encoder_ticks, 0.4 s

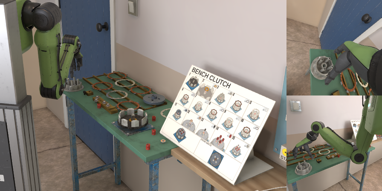R joints 4 -5 123 -91 -8, 468 -123 94, 0 1 -100, 99 11 0, 96, tips 15 -12 123, 23 101 126, 7 106 125, -10 41 66. Torso joints 714. Base. Camera -1483 -853 844, 90 17 -40, 18 -98 1
2094,1992,3451,1015,1961,96,15,-12,123,23,101,126,7,106,125,-10,41,66,714,0,0,2048

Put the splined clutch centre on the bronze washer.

2094,1994,3452,1014,1963,96,15,-12,124,24,106,124,7,106,125,-10,41,66,714,1,0,2060
